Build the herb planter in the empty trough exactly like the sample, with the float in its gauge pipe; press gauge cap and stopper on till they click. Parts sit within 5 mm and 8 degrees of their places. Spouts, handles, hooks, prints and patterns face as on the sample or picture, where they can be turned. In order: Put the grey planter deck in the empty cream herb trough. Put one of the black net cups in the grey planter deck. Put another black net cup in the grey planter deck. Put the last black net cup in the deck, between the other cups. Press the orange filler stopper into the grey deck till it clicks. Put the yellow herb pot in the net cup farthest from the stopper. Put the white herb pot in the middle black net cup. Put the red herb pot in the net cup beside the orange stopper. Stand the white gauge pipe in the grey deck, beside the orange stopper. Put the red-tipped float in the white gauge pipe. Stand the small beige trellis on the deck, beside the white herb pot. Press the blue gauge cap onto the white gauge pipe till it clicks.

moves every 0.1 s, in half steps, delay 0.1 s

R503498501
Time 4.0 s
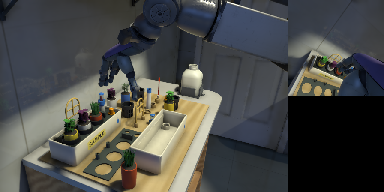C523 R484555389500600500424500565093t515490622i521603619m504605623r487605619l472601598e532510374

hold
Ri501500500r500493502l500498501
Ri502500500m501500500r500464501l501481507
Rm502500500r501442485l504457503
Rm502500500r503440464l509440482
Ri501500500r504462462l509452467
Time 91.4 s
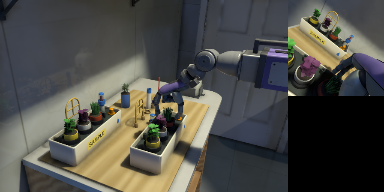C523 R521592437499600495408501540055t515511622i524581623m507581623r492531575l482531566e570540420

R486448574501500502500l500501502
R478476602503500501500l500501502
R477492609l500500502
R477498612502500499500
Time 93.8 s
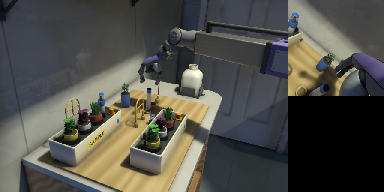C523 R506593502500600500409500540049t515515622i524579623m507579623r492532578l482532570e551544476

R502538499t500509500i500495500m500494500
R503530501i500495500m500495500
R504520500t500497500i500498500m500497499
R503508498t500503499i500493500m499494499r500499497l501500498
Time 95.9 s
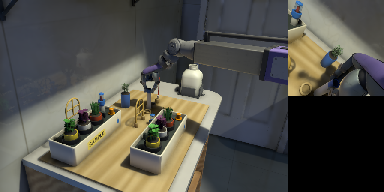C523 R506601501500600500409500540013t516533622i524561622m507562623r492530575l483531567e551549476

R502452499m499490496r500499496l501499496
R505442490r500499496l501500496
R513428476t500511496i499497499m499491496r500499496
R522428452t500510497m499492497r500499496l500500498
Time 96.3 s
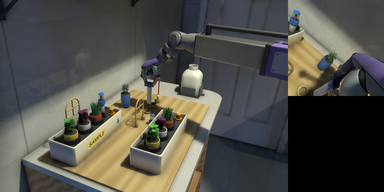C523 R506592501500600500409500540013t516533622i524560622m507561623r492529571l484530562e551542475

R529440429m499493497r500499496l500500498
R537460410t500512496m500492497r500500496
R541476401t500514495i500496499l500501499
R542488400t500516495i499495499m500491497r500500497l500501499
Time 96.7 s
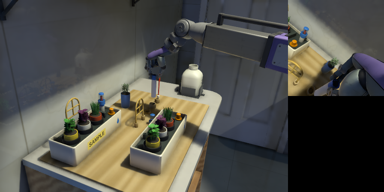C523 R511580488500600501409499540013t516532622i523560622m506561623r492528567l483530558e557532463

R541494398t500515495m499491496
R541498401m499490496r500500497
R540500404
R533508424
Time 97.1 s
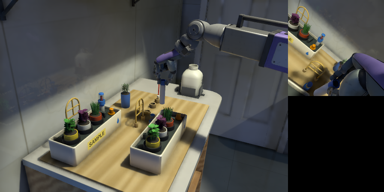C523 R520579466500600501409499541013t516533622i523560622m506562623r492528564l483531557e568531440

R522522454
R509524480
Rt500510497i500497499m500492497
R502502499
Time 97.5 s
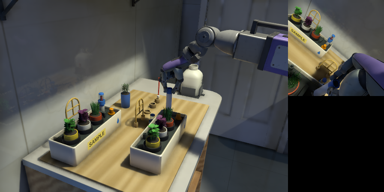C523 R524583457500600501409500541013t516533622i523560622m506562623r492528564l483531557e571534434

hold
hold
hold
R502508499508500505500
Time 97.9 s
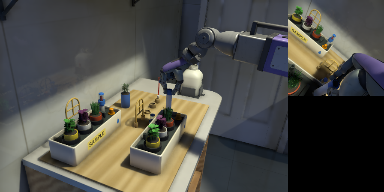C523 R524583457500600500409500540014t516532622i524560622m507561624r492528564l483531557e571535434

R501518497516500507500
R502532496
R502540499507500503500
R503546501
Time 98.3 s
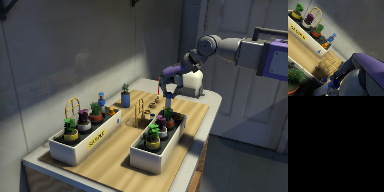C523 R524587457497600507409494540013t516532622i523559622m507561623r492528564l483531557e573539431

R501550502t500512496m499492497r499501499
R501548502t499514495m499491496
R501542502t499515495m499490496
R501534502i500498500
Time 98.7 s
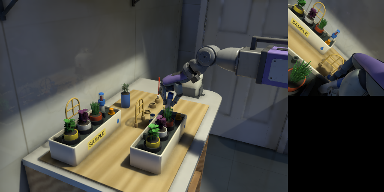C523 R524596456496600508409493540012t517533622i523558622m506561623r492529564l483531557e573547430

R501524502t498514495
R501516502
hold
hold
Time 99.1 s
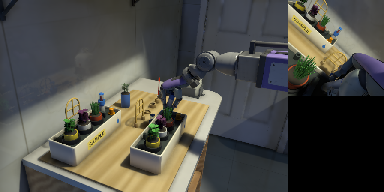C523 R524599456496600508409493540011t517533622i523557622m505561623r492529564l483531557e573549430

hold
hold
hold
R501492502
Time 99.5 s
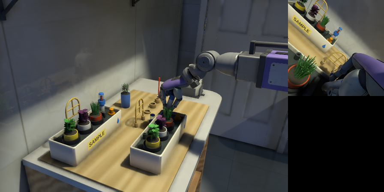C523 R524599456496600508409493540011t517533622i523557622m505561623r492529564l483531557e573549430

R501474502
R499456503
R499446510t497514495
R491458543498500497500
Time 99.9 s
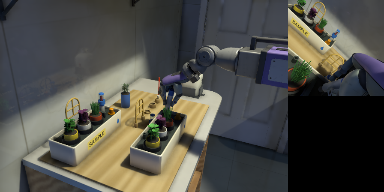C523 R523592457496600508409493540012t516533622i523557622m505562623r492529564l483531557e573543431

R480478580498500492500
R473494603496500489500
R471498606496500489500
R470498609494502487500
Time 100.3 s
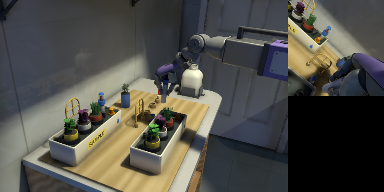C523 R519590475503600505408501540012t515533622i523557622m506562624r492529564l483531557e564539448

R472502608494502487500
R472512605494502487500
R474524600496500486500
R475544587497500488500i500499500m500488495
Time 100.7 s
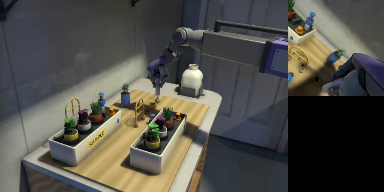C523 R514591493511599501409510541012t515533622i523557622m506562624r492529564l483531557e555539465

R482558567497502490500
R490558538
R497548518501500497500
R502526503
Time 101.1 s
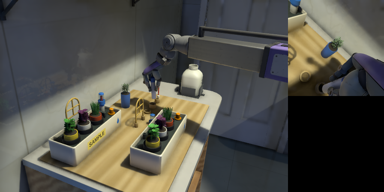C523 R510602505517598498410517541012t515533622i524557622m506562624r492529564l483531557e546546480

hold
hold
hold
R503502498502500508500
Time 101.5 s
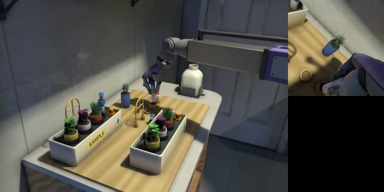C523 R510605505518598499410517541012t515533622i524557622m506562624r492529564l483531557e546549480

R505506497506500513500
R507510496507500519500t500513496i499499500
R505510497506500517500
R505514497504502511500
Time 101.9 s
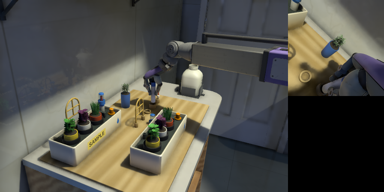C523 R510607505507600503409506541012t515533622i523557622m506562624r492529564l483531557e551553478

R503516498
R502520499
R502520499
R502516499m500487494
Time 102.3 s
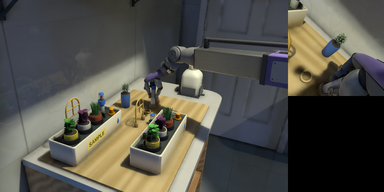C523 R511610505506600504409504542012t515533622i523557622m506562624r492529564l483531557e552556477

R502508499
hold
hold
hold
R502498499t499507498m499493497r500500499
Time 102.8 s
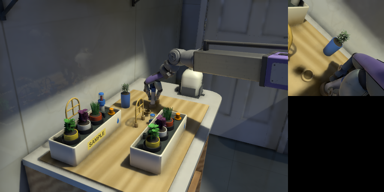C523 R510612505506600504409504542012t515533622i523557622m507562624r492529564l483531557e552558477

Rt500501500i500501500m499500500r500500501
Rt500499500m500501500r499500500
Rr500500499
R503498501t500499499i500501500m501500499r500500499
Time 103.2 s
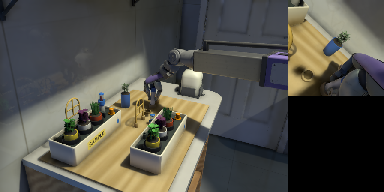C523 R510612505506600504409504542015t515531622i523558622m506564624r492529565l483531557e552558477

Ri500502500m500501499
Rt500495500i500506501m500505500r500500501l500500501
Rt500492500i500511501m500507500r500500503l500500502
Rt500494500i500509500r499502509l500500509
